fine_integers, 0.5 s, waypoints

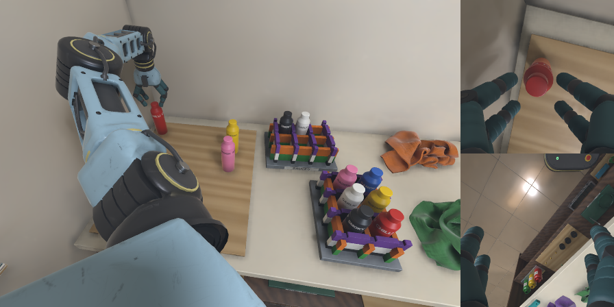R 378 -285 1163, 0 0 -100, 0 100 0, 112, tips 19 -66 131, 19 66 131, -19 66 131, -19 -66 131. L 161 818 1045, -2 17 -99, 91 -40 -8, 41, tips 19 28 131, 19 -29 131, -19 -28 131, -19 29 131. Base. Head 62 45. Camera 90 73 1453, 33 62 -71, 88 -47 0
37845,-28454,116330,-18,-31406,-11,11170,1858,-6585,13116,1857,6569,13122,-1857,6569,13122,-1857,-6570,13122,16082,81797,104461,-25078,-16291,-1138,4066,1885,2810,13084,1857,-2876,13065,-1857,-2802,13131,-1857,2874,13128,0,0,0,10813,7846

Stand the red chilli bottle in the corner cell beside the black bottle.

37866,-28423,116331,-18,-31410,-5,11170,1858,-6583,13116,1857,6567,13123,-1857,6567,13123,-1857,-6567,13123,16264,82333,104363,-20123,-22208,-2097,4072,1889,2794,13083,1857,-2900,13066,-1857,-2769,13087,-1857,2900,13129,3,0,1,10806,7845
